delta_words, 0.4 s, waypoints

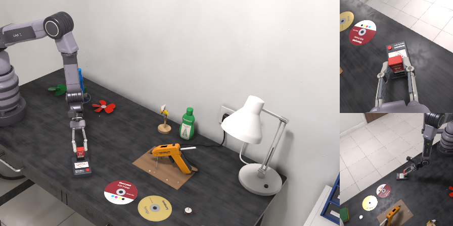R -239 982 1190, 21 70 -68, -96 0 -30, 25. Camera 1060, 6 55 83, 99 -10 0

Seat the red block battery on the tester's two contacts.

R down 2 tipnear 4 tipright 1 close 12
